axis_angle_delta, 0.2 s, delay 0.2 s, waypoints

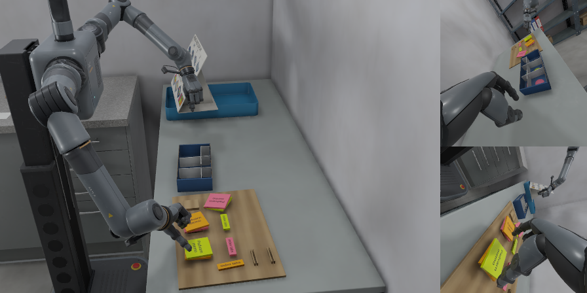R 420 -505 89, 56 9 -82, -5 100 8, 62, tips 17 -7 124, 28 99 125, 6 44 75, -13 40 66. L 464 231 172, 4 -8 -100, -38 92 -8, 10, tips 17 -28 124, 25 -65 125, 6 -44 75, -13 -40 67. Base. Camera 454 -1511 909, 6 88 -47, 100 -9 -3

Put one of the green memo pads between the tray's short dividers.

right position: 0.1 -0.1 -1.1; rotation: -0.77 0.46 -0.45 0.2; gripper: 6.2; thumb: 0.0 0.0 0.0; index: 0.0 0.0 0.0; middle: 0.0 0.0 0.0; ring: 0.0 0.0 0.0
left position: 0.0 0.0 0.0; gripper: 1.0; thumb: 0.0 0.0 0.0; index: 0.0 0.0 0.0; middle: 0.0 0.0 0.1; ring: 0.0 -0.1 -0.1
base: 0.0 0.0 0.0
